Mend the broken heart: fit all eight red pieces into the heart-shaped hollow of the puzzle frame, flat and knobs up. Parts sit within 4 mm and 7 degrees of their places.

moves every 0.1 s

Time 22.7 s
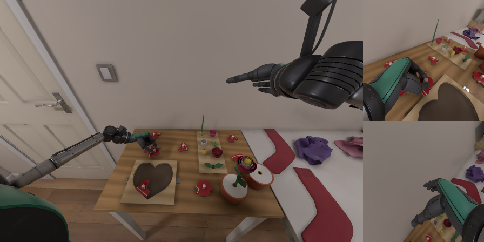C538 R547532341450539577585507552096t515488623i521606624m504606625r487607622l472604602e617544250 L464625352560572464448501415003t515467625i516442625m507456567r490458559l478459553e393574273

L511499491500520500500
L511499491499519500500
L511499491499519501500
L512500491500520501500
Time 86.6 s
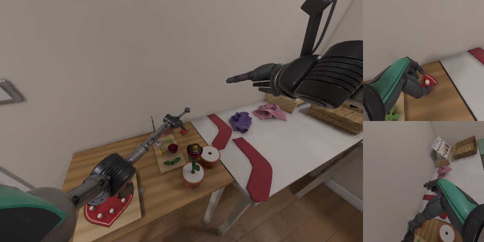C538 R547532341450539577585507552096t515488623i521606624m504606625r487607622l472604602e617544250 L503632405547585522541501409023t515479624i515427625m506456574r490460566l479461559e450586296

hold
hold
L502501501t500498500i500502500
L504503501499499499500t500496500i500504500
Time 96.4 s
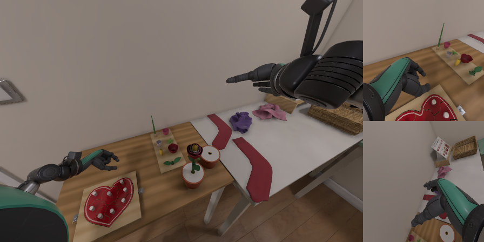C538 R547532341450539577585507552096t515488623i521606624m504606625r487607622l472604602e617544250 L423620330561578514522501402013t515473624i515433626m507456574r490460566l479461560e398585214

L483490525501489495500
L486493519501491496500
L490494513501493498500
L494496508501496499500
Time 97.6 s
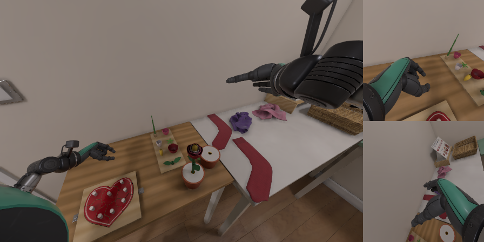C538 R547532341450539577585507552096t515488623i521606624m504606625r487607622l472604602e617544250 L417617338563574523534501406013t515473624i515433626m507456574r490460566l479461560e398587219

done
